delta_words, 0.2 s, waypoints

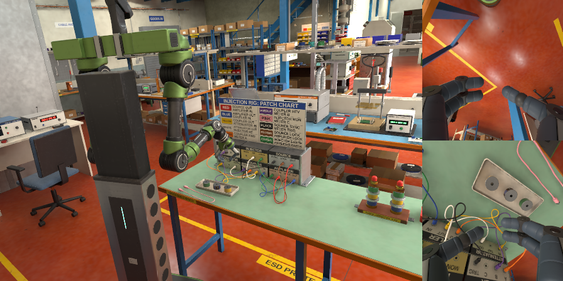R 33 663 1532, -4 98 20, -100 -3 -4, 26, tips 0 -22 129, 12 21 131, -12 21 131. L -563 702 1739, -2 96 27, -100 0 -9, 27, tips 0 23 129, 12 -21 131, -12 -21 131. Base. Camera 838, -3 33 94, 100 9 0

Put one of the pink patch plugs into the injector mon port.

R left 81 down 15 away 4 tipaway 1 ccw 12 open 1t500500500i500500500m500500500 L right 0 close 1t500500500i500500500m500500500 B500500500
